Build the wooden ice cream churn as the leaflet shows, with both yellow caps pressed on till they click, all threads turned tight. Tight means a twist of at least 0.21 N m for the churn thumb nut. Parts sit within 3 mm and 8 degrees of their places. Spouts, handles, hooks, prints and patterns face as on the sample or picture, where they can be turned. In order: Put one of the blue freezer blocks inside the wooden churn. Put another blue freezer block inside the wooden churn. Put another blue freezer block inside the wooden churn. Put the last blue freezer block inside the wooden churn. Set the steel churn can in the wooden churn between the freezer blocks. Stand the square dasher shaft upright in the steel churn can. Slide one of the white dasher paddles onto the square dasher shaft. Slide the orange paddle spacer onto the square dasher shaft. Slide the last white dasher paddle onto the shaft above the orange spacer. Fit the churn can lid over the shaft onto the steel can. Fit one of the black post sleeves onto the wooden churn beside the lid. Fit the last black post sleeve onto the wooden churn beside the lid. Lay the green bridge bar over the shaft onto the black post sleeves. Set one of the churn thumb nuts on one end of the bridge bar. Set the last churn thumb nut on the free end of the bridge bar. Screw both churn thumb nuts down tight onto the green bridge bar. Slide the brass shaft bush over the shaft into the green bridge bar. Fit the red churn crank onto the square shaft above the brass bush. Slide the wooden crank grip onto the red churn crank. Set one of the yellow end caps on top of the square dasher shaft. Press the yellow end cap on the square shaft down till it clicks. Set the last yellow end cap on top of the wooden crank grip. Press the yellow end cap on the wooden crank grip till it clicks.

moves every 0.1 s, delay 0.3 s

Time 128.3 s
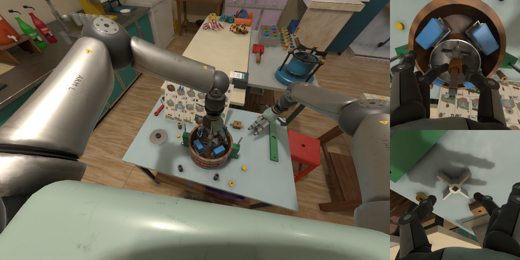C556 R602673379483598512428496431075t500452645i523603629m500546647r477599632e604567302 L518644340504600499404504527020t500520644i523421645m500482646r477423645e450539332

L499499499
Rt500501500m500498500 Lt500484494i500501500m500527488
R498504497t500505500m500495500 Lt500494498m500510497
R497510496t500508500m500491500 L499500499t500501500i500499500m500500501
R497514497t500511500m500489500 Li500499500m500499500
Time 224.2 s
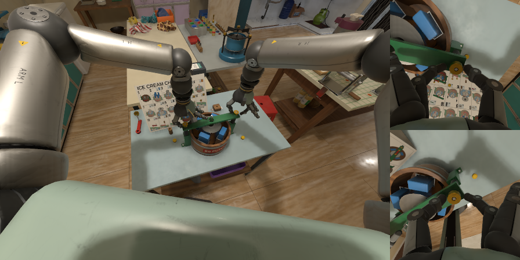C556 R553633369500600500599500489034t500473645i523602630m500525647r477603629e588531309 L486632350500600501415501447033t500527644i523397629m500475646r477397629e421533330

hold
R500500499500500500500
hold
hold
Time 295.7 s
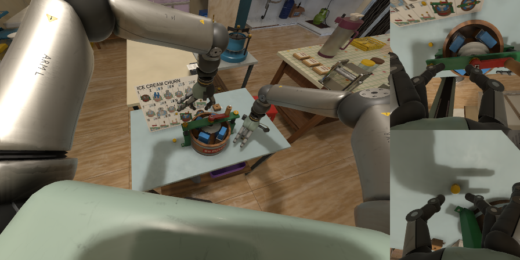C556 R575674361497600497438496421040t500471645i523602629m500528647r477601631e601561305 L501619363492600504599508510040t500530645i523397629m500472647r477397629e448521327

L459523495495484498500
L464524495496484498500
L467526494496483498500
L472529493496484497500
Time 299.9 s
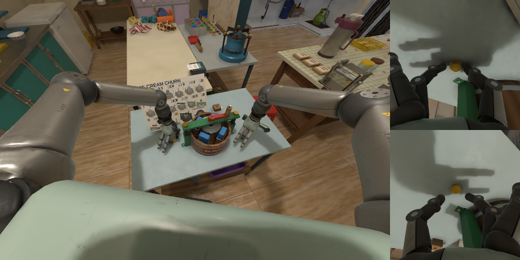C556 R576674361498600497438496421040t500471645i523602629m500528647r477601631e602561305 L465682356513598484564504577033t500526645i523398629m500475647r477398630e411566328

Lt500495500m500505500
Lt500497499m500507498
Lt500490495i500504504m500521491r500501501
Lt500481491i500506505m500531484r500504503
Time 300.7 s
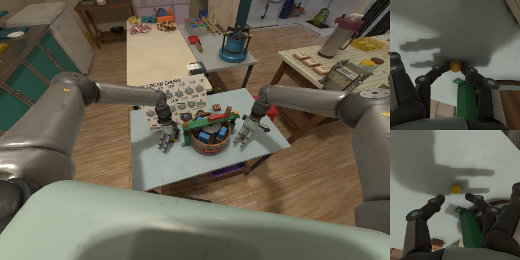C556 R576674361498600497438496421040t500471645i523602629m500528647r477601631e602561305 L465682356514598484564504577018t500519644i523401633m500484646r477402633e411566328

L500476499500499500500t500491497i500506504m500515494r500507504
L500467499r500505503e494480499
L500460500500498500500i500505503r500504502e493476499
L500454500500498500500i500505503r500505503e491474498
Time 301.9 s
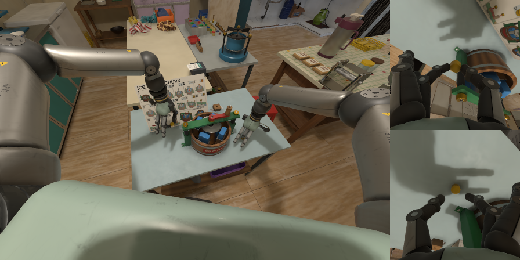C556 R576674361498600497438496421040t500471645i523602629m500528647r477601631e602561305 L468637356515598485557503582018t500519644i523417643m500484646r477419644e402543325

L544478502500496500500i500503501r500502501
L547485502500497500500
L548489502500497500500i500502501
L548491502
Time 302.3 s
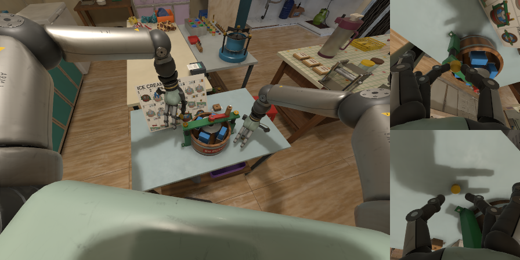C556 R576674361498600497438496421040t500471645i523602629m500528647r477601631e602561305 L482624358516598486553504585018t500520645i523420644m500484646r477423645e410536327

L547493502500498499500
L542497501500498499500
L535501501501498500500
L525506500
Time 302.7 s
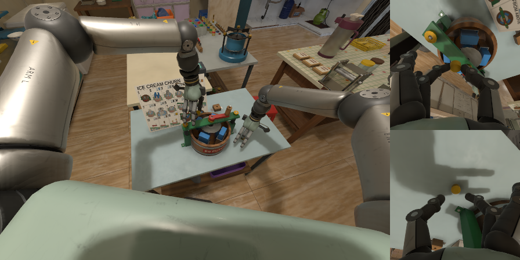C556 R576674361498600497438496421040t500471645i523602629m500528647r477601631e602561305 L503619359516598486549504587018t500520645i523422645m500484646r477423646e428534331

L515509500
L506508500
L500506499
L498503499
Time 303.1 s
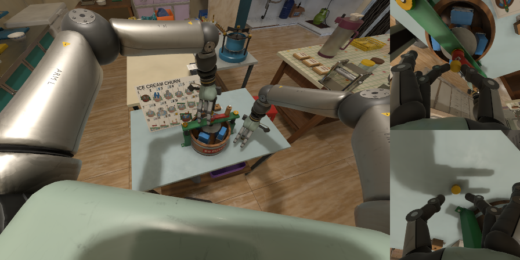C556 R576674361497600497438496421040t500471645i523602629m500528647r477601631e601561305 L517621360516598487547504588018t500520645i523422645m500484646r477423646e442535332

hold
hold
hold
hold
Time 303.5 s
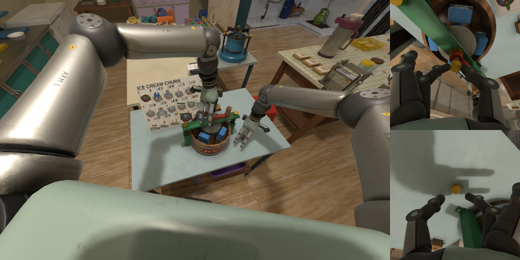C556 R576674361497600497438496421040t500471645i523602629m500528647r477601631e602561305 L519623360516598487547504588018t500520645i523422645m500484646r477423646e444537333

L498499498
R499499499
L498500498
hold
L499499499
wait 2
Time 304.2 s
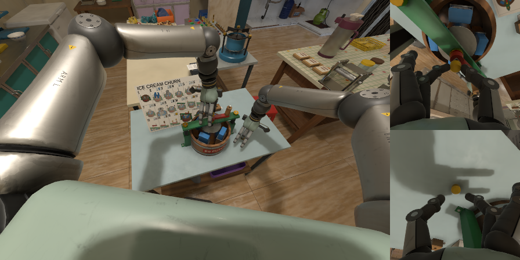C556 R576674361497600497438496421040t500471645i523602629m500528647r477601631e601561305 L518623360516598487547504588018t500520645i523422645m500484646r477423646e444537333

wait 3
L499501499
L500503499500500499500
L500504499
L499503499
L499503499
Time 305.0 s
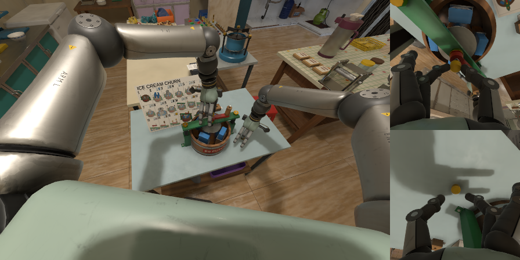C556 R576674361497600497438496421040t500471645i523602629m500528647r477601631e601561305 L518623360516598487547504588018t500520645i523422645m500484646r477423646e444537333

L499503499
L499502499
hold
hold
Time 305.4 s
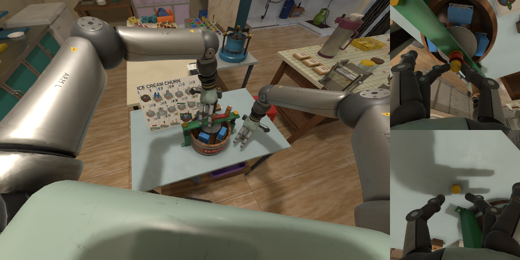C556 R576674361497600497438496421040t500471645i523602629m500528647r477601631e601561305 L518625360517598487547503588018t500520645i523422645m500484646r477423646e444538333

Lt500492497m500511496
Lt500497499m500504499
Lt500501500m500499500
hold
Lt500501500
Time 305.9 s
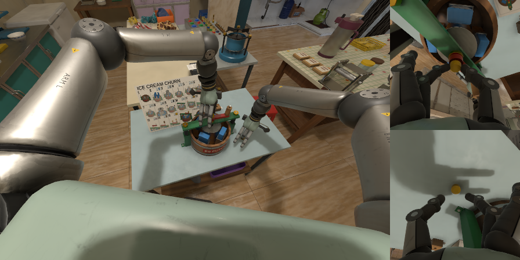C556 R576674361497600497438496421040t500471645i523602629m500528647r477601631e601561305 L518626360517598487547503588019t500520645i523422645m500483646r477423646e444539333

Lt500501500m500500499
Lt500503500m500498500
Lt500508500i500492496m500492500r500492496
Lt500507500i500486492r500486492
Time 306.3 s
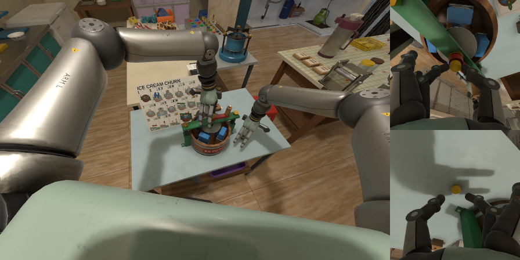C556 R576674361497600497438496421040t500471645i523602629m500528647r477601631e601561305 L518626360517598487547503588022t500521645i523422645m500482647r477423646e444539333

Lt500504500i500483489r500481488
Lt500501500i500487491m500498500r500485490
Li500489492r500489492
Lr500493494
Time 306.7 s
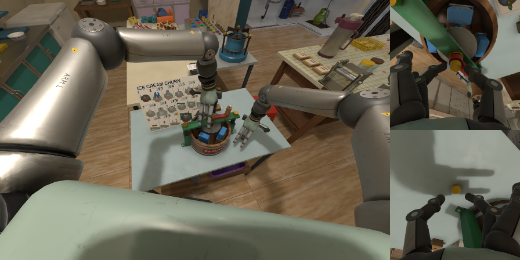C556 R576674361497600497438496421040t500471645i523602629m500528647r477601631e601561305 L518626360517598487547503588035t500528645i523413640m500475647r477414641e444539333

L499495498501500501500i500495496
L499491498r500497498
L500491499502500502500i500498498
L501494501503500504500
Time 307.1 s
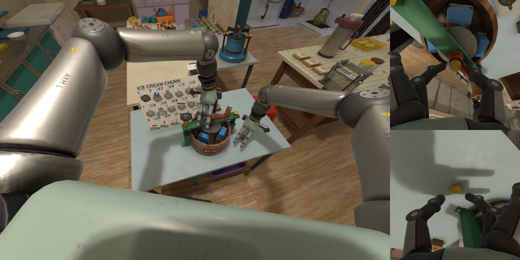C556 R576674361497600497438496421040t500471645i523602629m500528647r477601631e601561305 L518626360517598487547503588036t500528645i523400631m500474647r477400631e444539333

L502495502503500505500e517489496
L502495502503500504500e516489496
L502496502503500504500e516489495
L502498502503500504500e517491495
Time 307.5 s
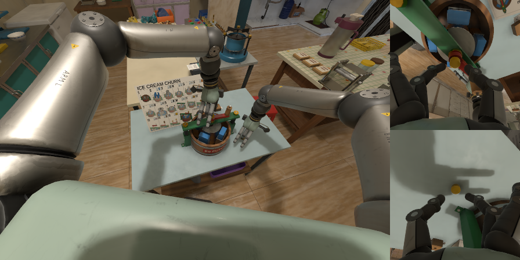C556 R576674361498600497438496421040t500471645i523602629m500528647r477601631e602561305 L519623361512599490547503588036t500528645i523398629m500474647r477397629e446536332

L502498504504500504500
L502498504503500504500
L502498503503500504500
L502499503503500503500
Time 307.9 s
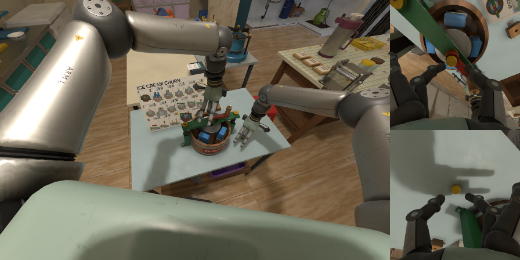C556 R576674361497600497438496421040t500471645i523602629m500528647r477601631e602561305 L520621362506600495547501588036t500528645i523398629m500474647r477398629e452530330

L502501503502500502500
L502502504501500501500
L501503502
L499503500
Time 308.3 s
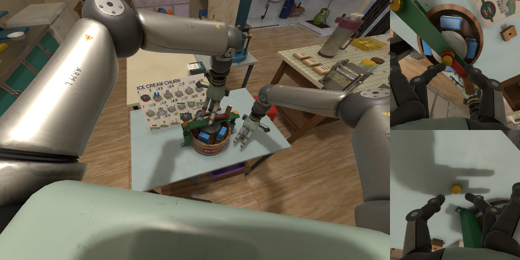C556 R576674361497600497438496421040t500471645i523602629m500528647r477601631e601561305 L521621365501600499547500588036t500528645i523398629m500474647r477398629e458529329

L498504498
L498506498
L499508499
L499511499
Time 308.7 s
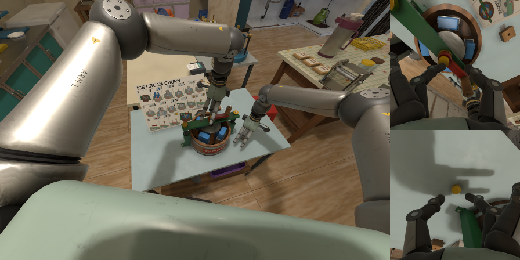C556 R576674361497600497438496421040t500471645i523602629m500528647r477601631e601561305 L522622366500600500547500588036t500528645i523398629m500474646r477398629e461530328

L499513500m500497503
L499514500501500500500m500495504
hold
Lm500494506
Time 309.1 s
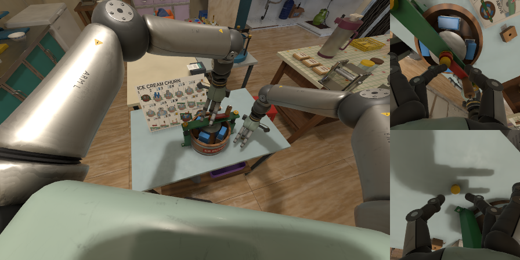C556 R576674361498600497438496421040t500471645i523602629m500528647r477601631e601561306 L522623366500600499547501588033t500528645i523398629m500478643r477398629e461531329

Lm500493506
Lm500492507
L498510500
L498506500m500491507
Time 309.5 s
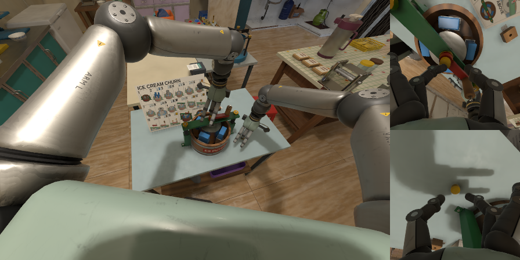C556 R576674362498600497438496421040t500471645i523602629m500528647r477601631e601562306 L522624367500600499547501588033t500528645i523398629m500477643r477398629e462532330

L499504500m500490507
L499502499
L498501498m500490504
L498500498
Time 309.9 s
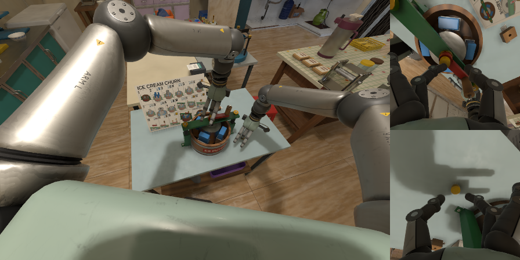C556 R576674361497600497438496421040t500471645i523602629m500528647r477601631e601562306 L522623367499600499547501588034t500528645i523398629m500476646r477398629e462531329

L498499498
L498498498m500494500
L499496498m500496499
L499494498m500501498
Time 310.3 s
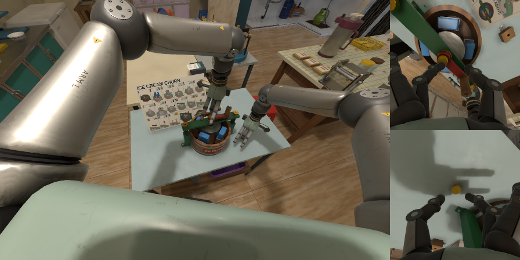C556 R576674361497600497438496421040t500471645i523602629m500528647r477601631e601561305 L522622366500600499547501588039t500528645i523398629m500472650r477398629e461530328

Lm500506497
hold
L499499499m500504498
hold
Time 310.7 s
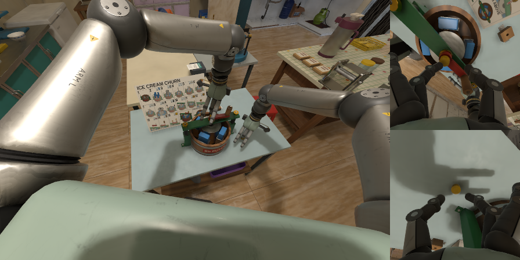C556 R576674361497600497438496421040t500471645i523602629m500528647r477601631e602561305 L522620366500600500547500588042t500528645i523398629m500468649r477398629e461529328

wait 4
R498504498m500499500r500502498
R497510496t500506499i500499501m500492498r500501499
R497514496t500501500i500501500m500499500
R498516497t500504499i500500501m500495499
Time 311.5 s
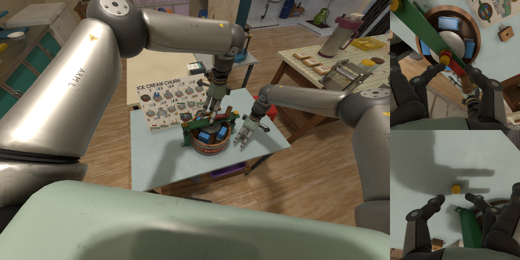C556 R576674361497600497438496421040t500471645i523602629m500528647r477601631e601561305 L522620366500600500547500588037t500528645i523398629m500474646r477398629e461529328

R499513498t500510498i500496503m500487497r500499500
R499509499t500500501i500499501m500501500r500503497
Rt500498501i500501499
R499500499m500507502r500504496
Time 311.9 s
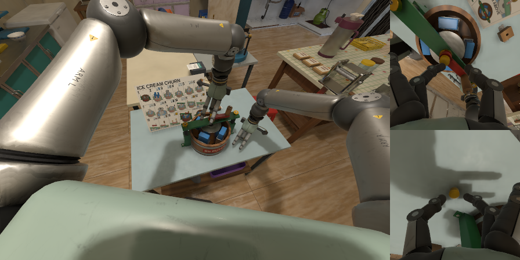C556 R575680360497600497438496421034t500473645i523603628m500524646r477600631e600565305 L522620366500600500547500588037t500528645i523398629m500474646r477398629e461529328

Rr500504496
hold
Rr500504496
hold
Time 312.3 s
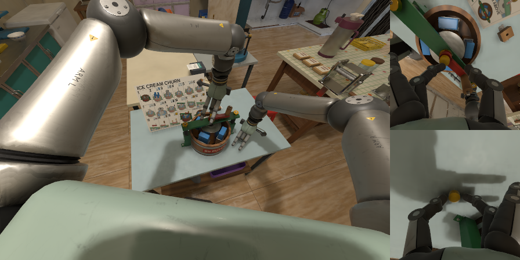C556 R575683360497600497438496421032t500474645i523601631m500524646r477599632e599567305 L522620366500600500547500588037t500528645i523398629m500474646r477398629e461529328

hold
hold
R498499499r500504496
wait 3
Rt500504500m500497500 L491500500
R499500498t500507500m500493500 L483500501500499500500
Rt500510500m500490500 L474500503500498500500
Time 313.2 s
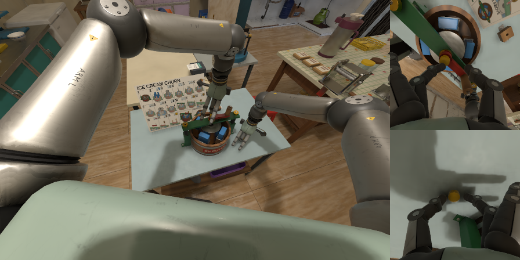C556 R575683360497600497438496421033t500474645i523601631m500525646r477598633e599567305 L522620366500600500547500588037t500528645i523398629m500474646r477398629e461529328

R499499499t500505500m500495500 L467501503500496500500
L459502504500494500500
Rt500508497i500501499m500487495r500503497 L454502506500493500500
Rt500516493i500498502m500475488r500501500 L452502506500493500500
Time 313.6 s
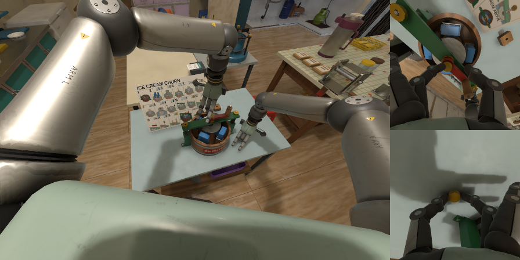C556 R574683360497600497438496421023t500479645i523601631m500519647r477598633e599567305 L516620367500600500546500589037t500528645i523398629m500474646r477398629e455529329

R499498499t500523489i500494505m500466482r500497502e495498503 L450502506500492500500
R499495499i500493506m500468483r500495504 L450502506500491500500
R499490499i500493506m500467483r500494505 L449502506500490501500
R500482499i500494504r500493505 L450502506500490501500e469501494
